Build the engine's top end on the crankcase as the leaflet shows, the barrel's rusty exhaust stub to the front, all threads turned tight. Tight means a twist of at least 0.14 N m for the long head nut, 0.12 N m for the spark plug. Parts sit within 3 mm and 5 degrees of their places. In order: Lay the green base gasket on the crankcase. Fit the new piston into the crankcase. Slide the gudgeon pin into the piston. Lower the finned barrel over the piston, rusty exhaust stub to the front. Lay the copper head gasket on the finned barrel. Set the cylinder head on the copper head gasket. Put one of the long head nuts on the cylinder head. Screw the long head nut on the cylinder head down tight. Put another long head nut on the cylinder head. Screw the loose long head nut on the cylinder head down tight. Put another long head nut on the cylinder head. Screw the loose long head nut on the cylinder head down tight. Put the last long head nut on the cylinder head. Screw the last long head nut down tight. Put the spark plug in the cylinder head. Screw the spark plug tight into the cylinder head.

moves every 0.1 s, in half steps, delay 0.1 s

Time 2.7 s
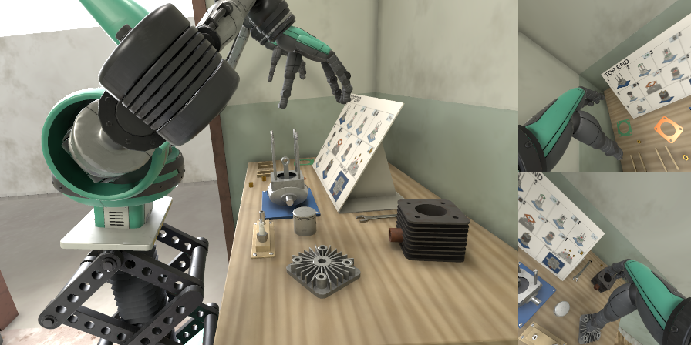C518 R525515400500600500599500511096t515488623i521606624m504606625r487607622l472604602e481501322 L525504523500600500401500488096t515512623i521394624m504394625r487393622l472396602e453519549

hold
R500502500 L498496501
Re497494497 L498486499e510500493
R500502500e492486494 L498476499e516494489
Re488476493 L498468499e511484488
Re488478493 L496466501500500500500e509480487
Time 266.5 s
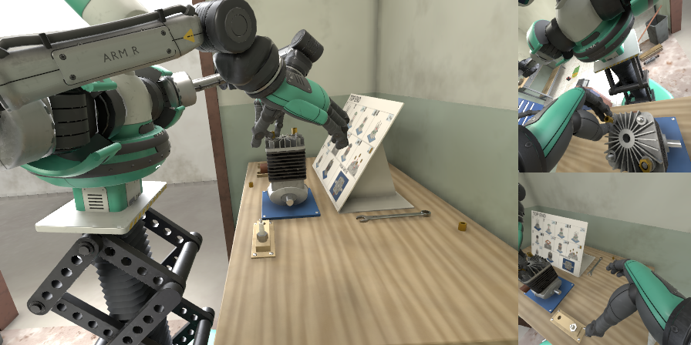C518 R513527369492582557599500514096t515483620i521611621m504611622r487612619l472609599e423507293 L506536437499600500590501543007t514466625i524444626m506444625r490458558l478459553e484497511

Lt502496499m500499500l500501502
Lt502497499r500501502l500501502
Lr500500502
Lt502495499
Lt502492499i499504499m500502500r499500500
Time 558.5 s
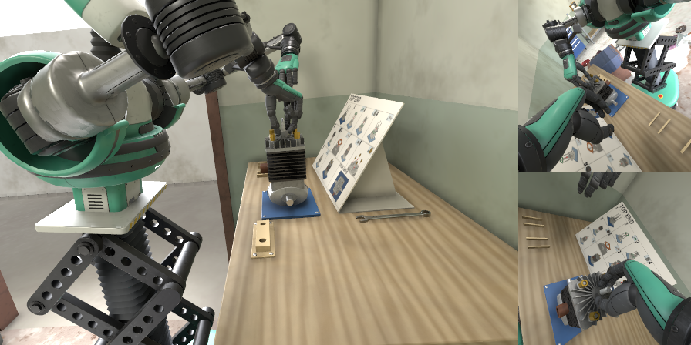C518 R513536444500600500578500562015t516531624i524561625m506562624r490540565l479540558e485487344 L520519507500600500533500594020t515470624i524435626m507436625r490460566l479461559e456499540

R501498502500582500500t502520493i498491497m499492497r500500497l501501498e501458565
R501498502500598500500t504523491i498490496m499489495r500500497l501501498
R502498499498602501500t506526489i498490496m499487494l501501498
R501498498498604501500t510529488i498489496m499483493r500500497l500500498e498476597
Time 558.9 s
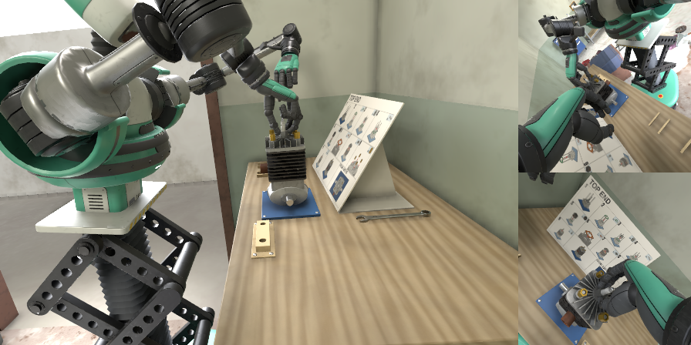C518 R513536445500600501600500509013t509533623i524558624m506564625r490540561l479540555e486480359 L520519508500600500533501594020t515470624i524435626m507436625r490460566l479461559e456499540

R501498498500602500500t513531486i497489496m499481491l500500498
R501498496500602500500t516529487r500501497l500500498
R499498498501602502500t518526489i496490496m500486493l500501498e493510590
R501500502499602502500t519522492i497491497m500489495
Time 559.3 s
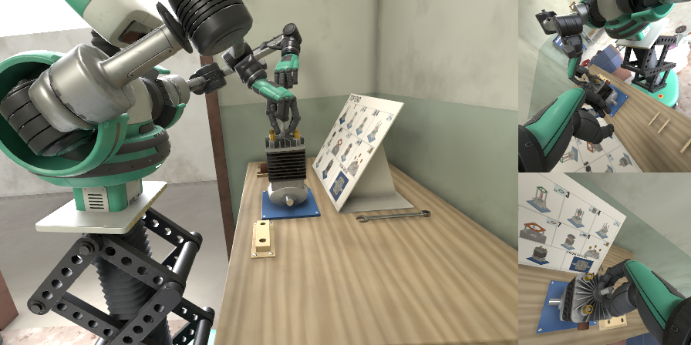C518 R514536444500600501580500440008t504536622i525558624m506561624r490541558l479541553e485479377 L520519507499600500533500594020t515470624i524435626m507436625r490460566l479461559e456499540

R499500502498590501500t513513496i498494498m500493497
R497500503500554500500t506502500i499498499m499498499l500499501
Rt501496501i500498499m500504501r500500501
Rt501494501i500499499m500505501
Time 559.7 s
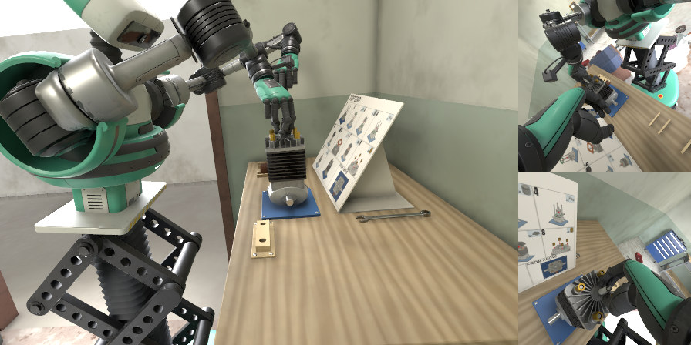C518 R513536444500600500540500409005t503539620i525561625m506559623r490541557l478541552e484482386 L520519507500600500533500594020t515470624i524435626m507436625r490460566l479461559e456499540

Rt502494501i500500499m500505501
Rt502495501i500501499m500504501
Rt504493502i500504500m500505501r500500502l500500502
R500500500500500500500t507494503i499505501m500505501r500500503l500500503
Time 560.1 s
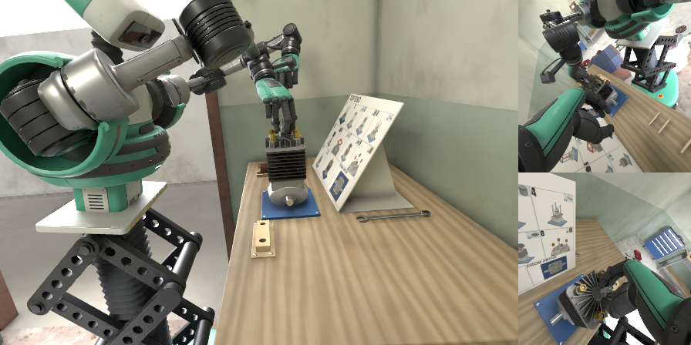C518 R514536445500600500540500409016t504532621i525563624m506565624r490541558l478540553e484482386 L520519507499600500533501594020t515470624i524435626m507436625r490460566l479461559e456499540

Rt508495502r500500504l500500503
Rt506498501m500500501r499500504l500500503
Rt504499500
Rr500500502l500500502
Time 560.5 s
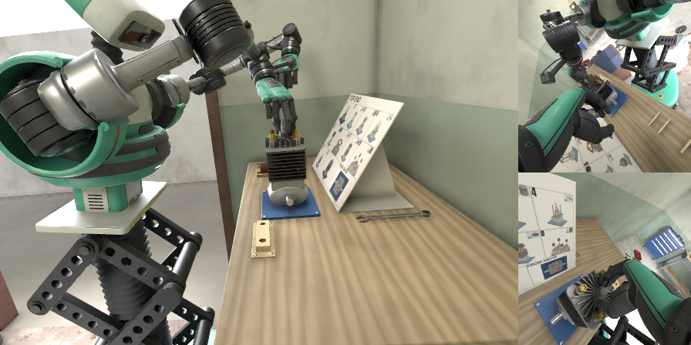C518 R514536445500600500540500408026t513527624i524567625m506568625r490541563l478540557e484483387 L520519507499600500533501594020t515470624i524435626m507436625r490460566l479461559e456499540

Rr500500502
hold
Rt501500501l501499501
Rr500499501
Rt501500500
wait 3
R500500500500458500500e498478471
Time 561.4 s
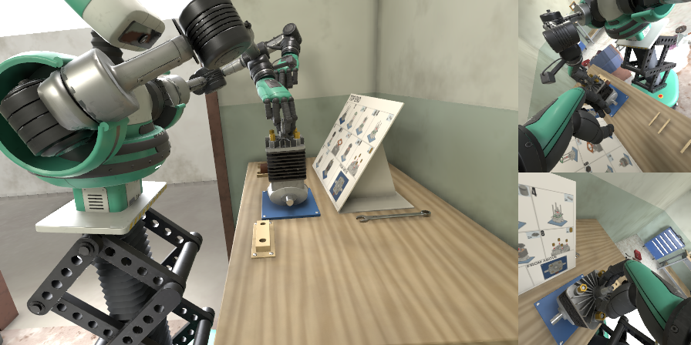C518 R514536444500600500540500408026t515526624i524567625m506567626r490540566l479539559e484483387 L520519507499600500533500594020t515470624i524435626m507436625r490460566l479461559e456499540

R500498500500414500500t500502500i499497500m500497500
R497496497500396500500t500504500i499495500m500494500
R497496497502402499500i500495500
R499498498502436499500t500504500i500495500m500499499
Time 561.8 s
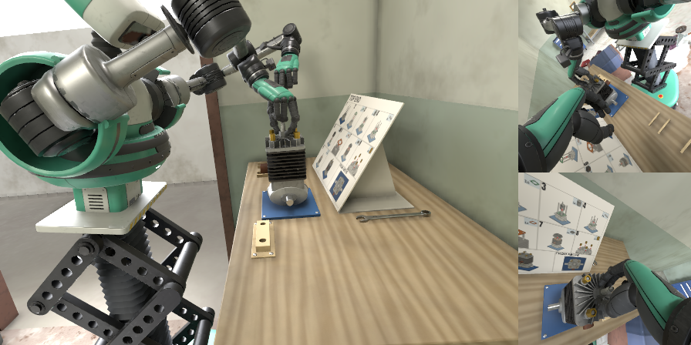C518 R514536444500600500588500452019t515529624i524563625m506563626r490540566l479539559e485478372 L520519507500600500533501594020t515470624i524435626m507436625r490460566l479461559e456499540

R498498501t500503500i500495500
Rt500505499i499497499m500496499
R500500500500508500500t501514495i499493497m500491497r500500497l500500498
R500500500500544500500t502521492i498490495m500488495e496498541
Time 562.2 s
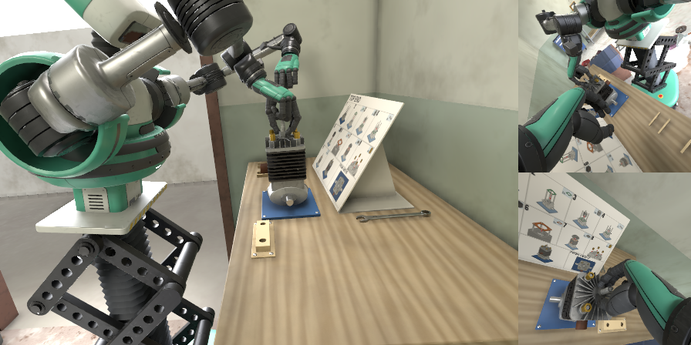C518 R513536444500600500592500462016t515531624i524561626m506563625r490540566l479539559e485478369 L520519507499600500533501594020t515470624i524435626m507436625r490460566l479461559e456499540

R500500500500582500500t502524490i498488495m500487494r500500497l501500497
R498500501498602501500t503523491i498490496r500500497
R498500499498600501500t506526489i498490496m499484493r500500497l501501498e493524575
R495500497498564501500t511529488i498489496m498480491r500500497l500501498
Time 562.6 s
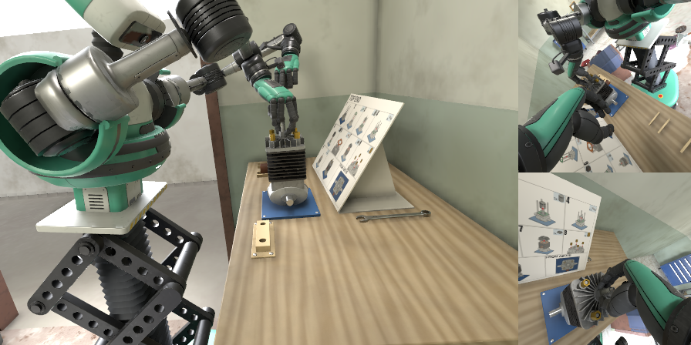C518 R514536445500600500551500414012t507534622i524557623m508565625r490540561l479540555e484481384 L520520508499600500533501594020t515470624i524435626m507436625r490460566l479461559e456499540

R493500496500526500500t511523491i498493497m497483493
Rt506508498i499499499m498494498r500500501l500499500
Rt503499500i500503500m499500500l500499501
Rt502498501i500503501m501501500
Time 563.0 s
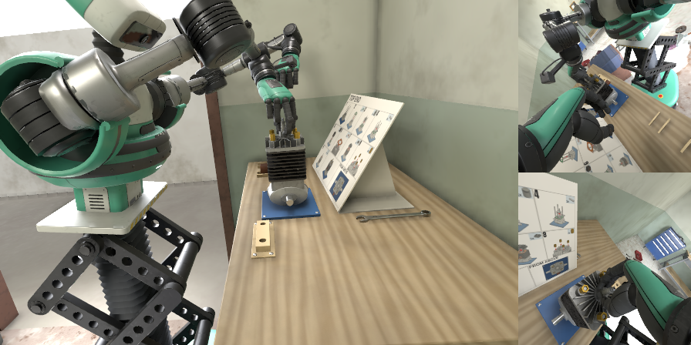C518 R514536445501600500541500409012t506534622i524556623m507566626r490540561l479540554e484482387 L520520507499600500533501594020t515470624i524435626m507436625r490460566l479461559e456499540

Rt502497501i500503501m501501500
Rt501497500i500504500m501501499l501500501
Ri500505500m501502499
Rt500498500i500506501
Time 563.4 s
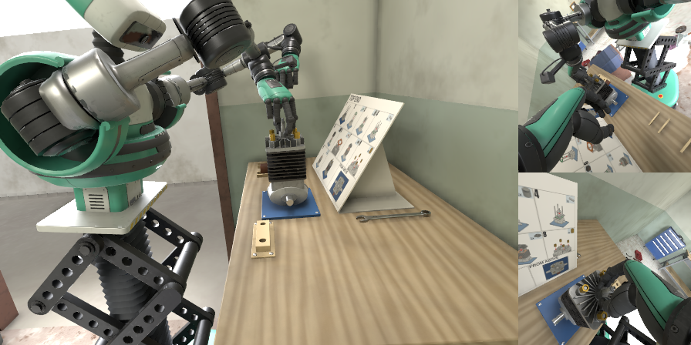C518 R514536445501600500541500409018t508530623i525558623m508569626r490540562l479539556e484482387 L520520508499600500533501594020t515470624i524435626m507436625r490460566l479461559e456499540

Ri499503500
Ri499501500m500499500
Ri499499500
hold
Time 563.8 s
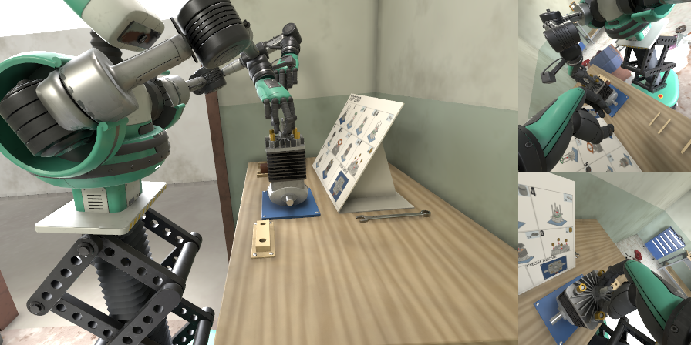C518 R513536444500600500540500409023t508529623i524564624m509569625r490540562l479539556e484482386 L520519507500600500533500594020t515470624i524435626m507436625r490460566l479461559e456499540

Ri500498500
hold
hold
hold
R500498500500474500500i500498499
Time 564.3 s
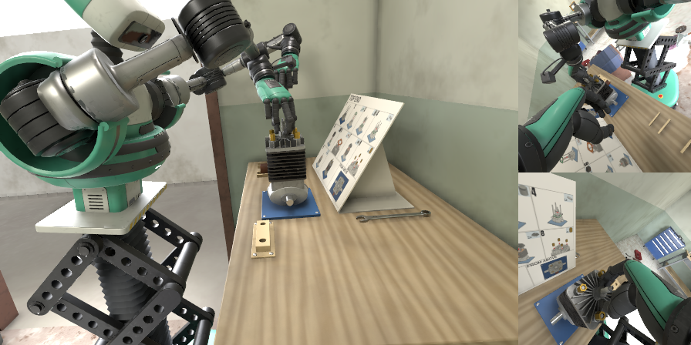C518 R514536444500600500540500409022t508529623i524563624m508568625r490540562l479539556e484482386 L520519507499600500533500594020t515470624i524435626m507436625r490460566l479461559e456499540

R500498500500446500500t507501501i500503501m498497500r500500504l500500504
R498498499500432500500t507503501m498492500e502478451
R498498499500436500500t506503501m498495500
R499498498500460500500t502503501m499500500
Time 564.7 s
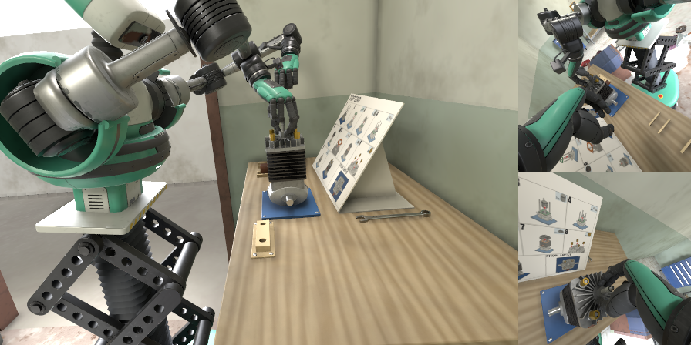C518 R513536444500600500575500433019t514531624i524566625m507564626r490540565l479539560e484479378 L520519507499600500533501594020t515470624i524435626m507436625r490460566l479461559e456499540

Rt501500500m500498499
R501498502t501513496i499493498m500492497r500501499l500500499
R500498500500506500500t503526489i498486496m499485494r500500497l500500497
R500500500500528500500t504534483i497483494m499482491
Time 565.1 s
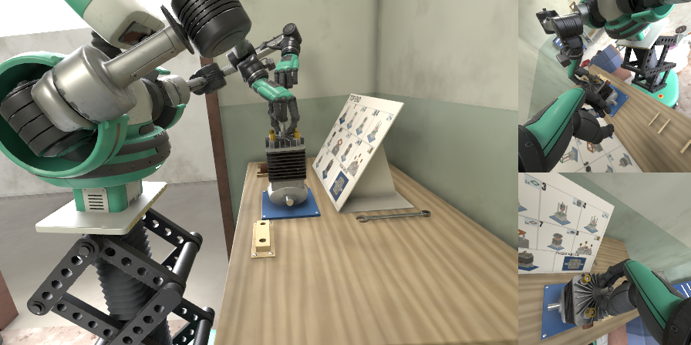C518 R513536444500600500579500438016t515533624i524563625m506564625r490540565l479539559e485479376 L520519507499600500533501594020t515470624i524435626m507436625r490460566l479461559e456499540

R500500500500552500500t504530486i498487495m499483492r500500497l501501497
R500500500500566500500t505532485i498487495m499482491r500500497
R498500499500564500500t508533484i498486495m499480491r500500497l501501498e495514545
R498500499500540500500r500500497l500500498
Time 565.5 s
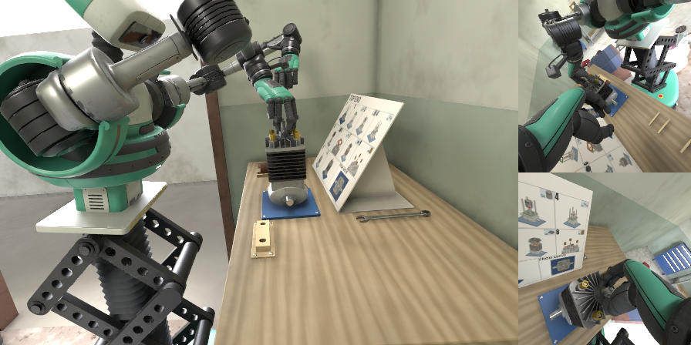C518 R514536445500600500546500411011t509535623i525561624m504562625r490540561l479540555e484482385 L520519508499600500533501594020t515470624i524435626m507436625r490460566l479461559e456499540

Rt509525490i497489496m501486494
Rt504508498i498497499m501496498r500500501l500500501
Rt501499500i500501500m500501500
Rt500499500i500501500m499502500
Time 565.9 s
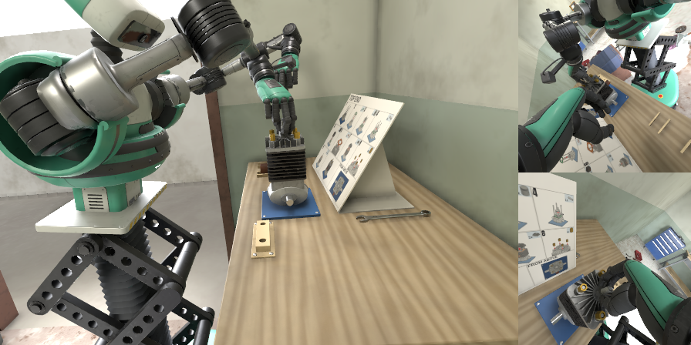C518 R514536445500600500541500409013t510534623i524562624m505562625r490540560l479540555e484482387 L520519507499600500533500594020t515470624i524435626m507436625r490460566l479461559e456499540

Rt500498500i500501500m499503500
Rt500498500i500502500m499503500
Rt500497500i500503500m500503500
Rm500501500
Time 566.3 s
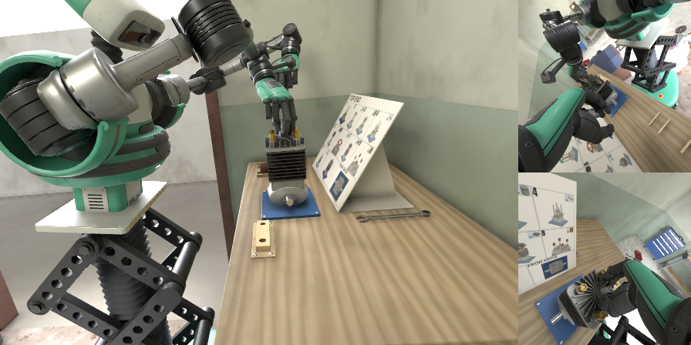C518 R514536445500600500541500409018t509532623i525564625m504566625r490540561l479540555e484482386 L520519507499600500533501594020t515470624i524435626m507436625r490460566l479461559e456499540

Rt502496500m501501500r500500502l500500501
Rt504497501i499501501r500500503l500500502
Rt504497501m502501500r500501503
Rt503498501r500500502l500500502
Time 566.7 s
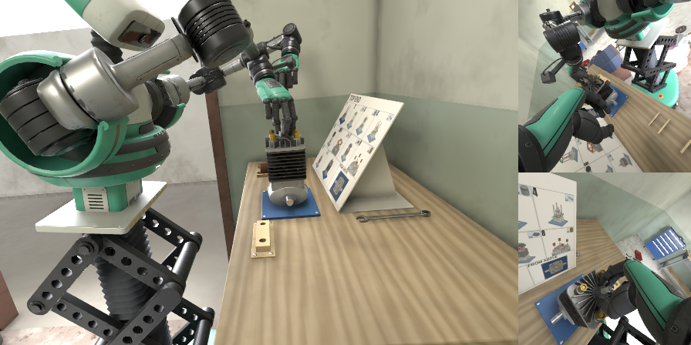C518 R514536445500600500541500409025t513527624i524567625m505567625r491540564l479540557e484482386 L520519507499600500533500594020t515470624i524435626m507436625r490460566l479461559e456499540

R499498498r500500502
Ri500501500l500499501
Rt501500500l501499501
hold
hold
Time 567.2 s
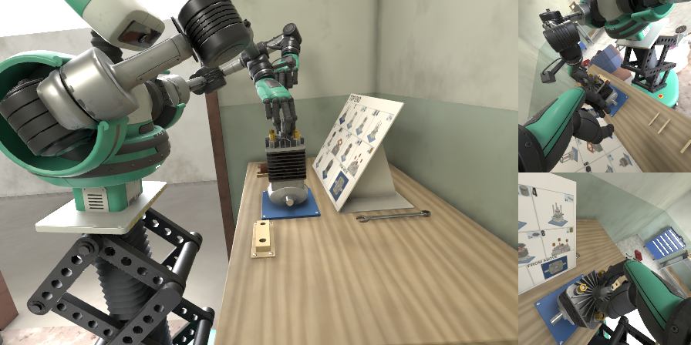C518 R514536444500600500541500409027t514526624i524568626m506567625r491540565l479539559e484482386 L520519507499600500533500594020t515470624i524435626m507436625r490460566l479461559e456499540

R500478500e491482505
R500454500e483466505
R498438501e475454506
R498438501e473456506
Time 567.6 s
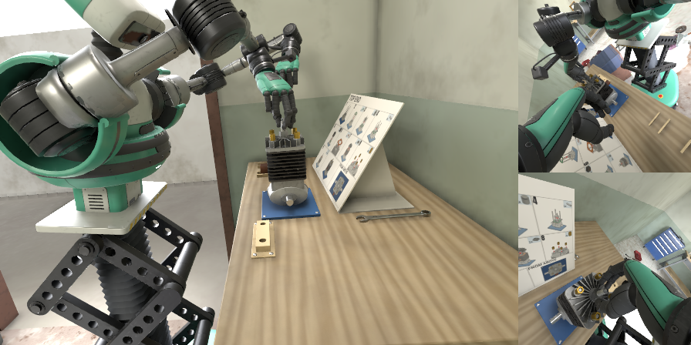C518 R514530444500600500541500409026t515526624i524568626m506567625r491540566l479539559e482478387 L520519507499600500533501594020t515470624i524435626m507436625r490460566l479461559e456499540

R500460500e481472506
R499484498
hold
hold
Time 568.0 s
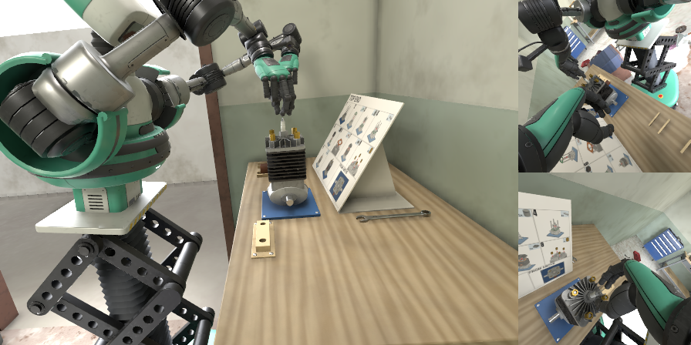C518 R513523444500600500541500409026t515526624i524568626m506567625r491540566l479539559e478472387 L520519507499600500533501594020t515470624i524435626m507436625r490460566l479461559e456499540

hold
hold
R500486473505488496500t500494500i500506500m500506500
R502472443513474494500t500489500i500511500m500512500
R500466425516466491500t500484500i500515500m500516500e488452376
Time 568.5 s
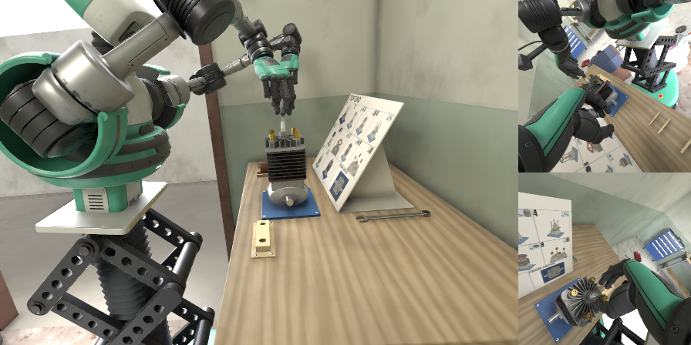C518 R514521441502600503546502411033t515523624i524571626m506571625r491540566l479539559e479469378 L520520508499600499533501594020t515470624i524435626m507436625r490460566l479461559e456499540

R497470421516464491500t500484500i500516500m500516500e475454376
R496476424516464491500e475474374
R497482426516466491500
R499490425514466492500
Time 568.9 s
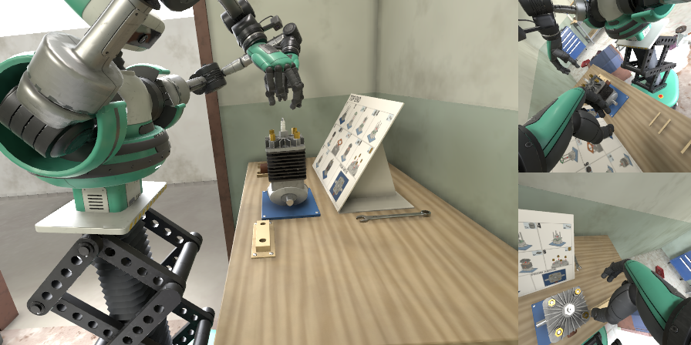C518 R513516427506599515565507425066t514507624i524588626m506588625r491540566l479539559e475463358 L520519507500600500533501594020t515470624i524435626m507436625r490460566l479461559e456499540

R500496425514464492500
R502504422517464493500
R501508420517466493500
R499514419516466491500
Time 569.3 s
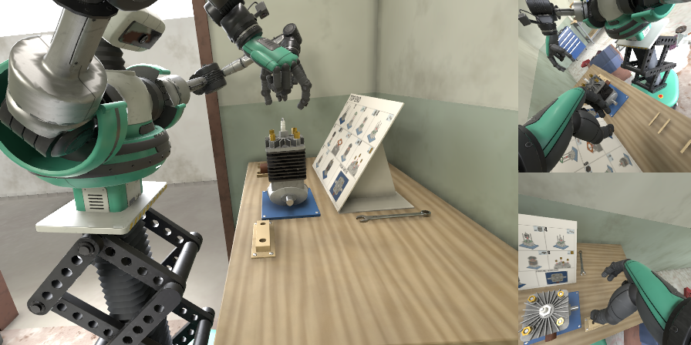C518 R513515412506596528583510445069t514505624i524589626m506589625r491540566l479539559e469470330 L520519507499600500533501594020t515470624i524435626m507436625r490460566l479461559e456499540

R499518421514466490500
R499522421514466492500
R501522420516466491500
R501522418516466491500
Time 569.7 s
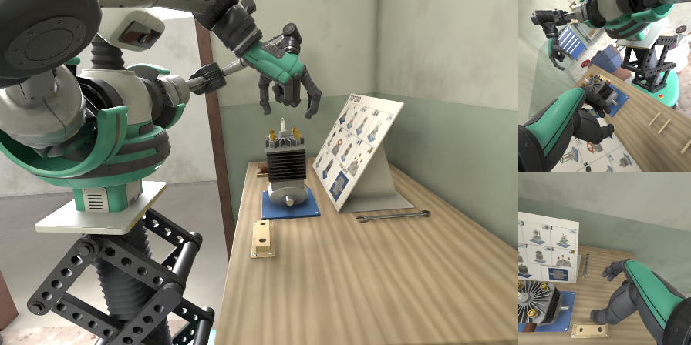C518 R513520395503591541596509472069t515505624i524589626m506589625r491540566l479539559e450491302 L520519507499600500533501594020t515470624i524435626m507436625r490460566l479461559e456499540

R501522418516466491500
R501522420515464494500
R502522422514466492500
R502518430514470492500
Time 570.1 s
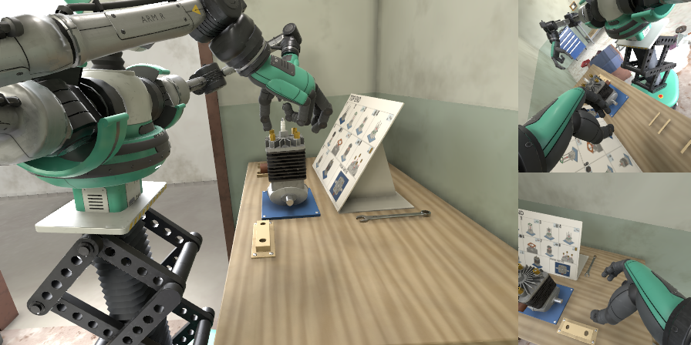C518 R513524380498586551600506495069t515505624i524589626m506589625r491540566l479539559e435503294 L520519507499600500533501594020t515470624i524435626m507436625r490460566l479461559e456499540

R502516443510474493500
R500510466505484496500
R500504487
hold
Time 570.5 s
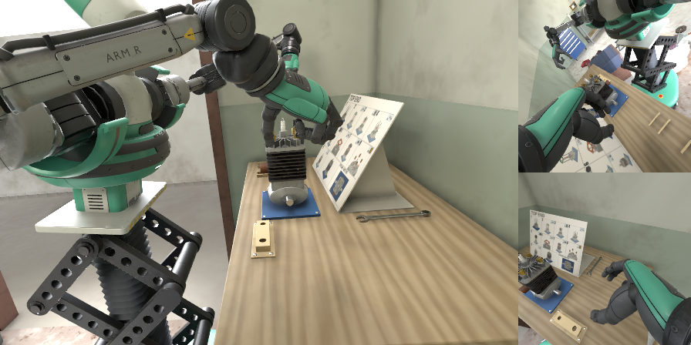C518 R513527369492582557599500514069t514505624i524589626m506589625r491540566l479539559e423509293 L520519507499600500533500594020t515470624i524435626m507436625r490460566l479461559e456499540

hold
hold
hold
hold
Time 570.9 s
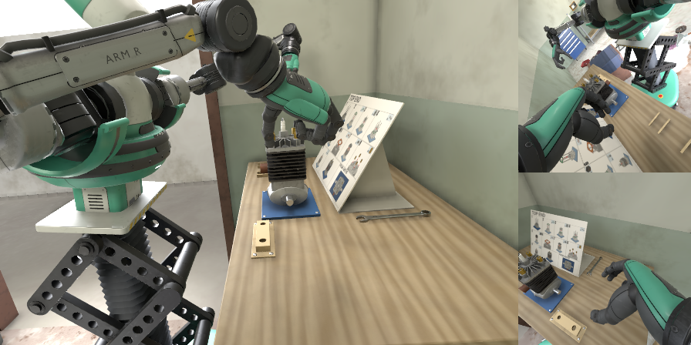C518 R513527369492582557599500513069t515505624i524589626m506589625r491540566l479539559e424509293 L520519507499600500533500594020t515470624i524435626m507436625r490460566l479461559e456499540

hold
hold
hold
hold
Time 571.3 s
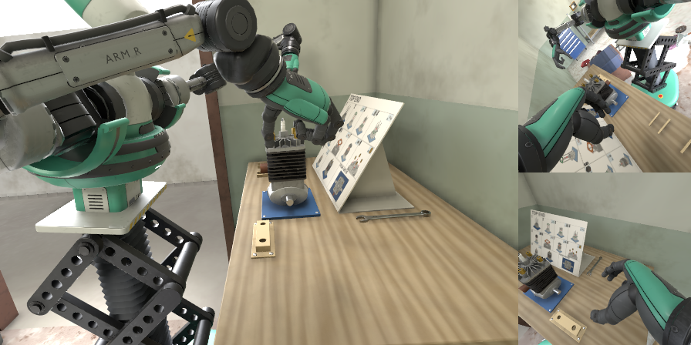C518 R513527369492582557599500514069t515505624i524589626m506589625r491540566l479539559e424509293 L520519507499600500533500594020t515470624i524435626m507436625r490460566l479461559e456499540

hold
hold
hold
hold
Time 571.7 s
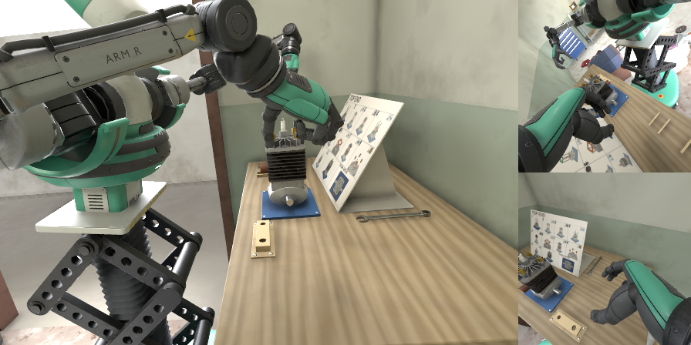C518 R513527369492582557599500514069t515505624i524589626m506589625r491540566l479539559e424509293 L520519507499600500533500594020t515470624i524435626m507436625r490460566l479461559e456499540

done
